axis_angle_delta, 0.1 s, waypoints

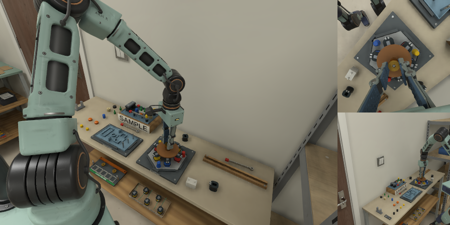R 419 116 941, 0 0 -100, 17 99 0, 27. Base. Camera 58 -297 1467, 54 63 -56, 78 -62 6

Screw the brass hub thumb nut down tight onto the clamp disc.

position: 0.2 -0.2 0.0; rotation: -0.11 -0.35 -0.93 1.2; gripper: 1.5
base: 0.0 0.0 0.0
